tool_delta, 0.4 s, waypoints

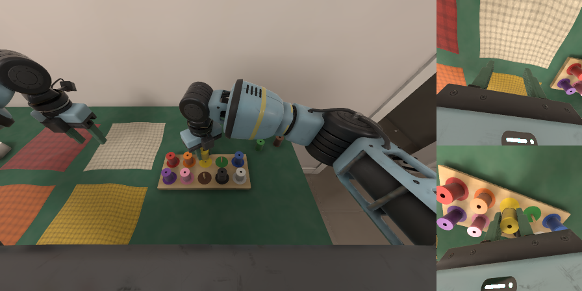R -48 412 287, -1 100 0, 84 0 55, 29. L -400 348 297, -1 100 0, 100 1 -3, 59. Base. Head 0 52. Camera 479, 0 79 62, 100 0 0

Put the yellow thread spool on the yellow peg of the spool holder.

R500500516500500500496 B500500500
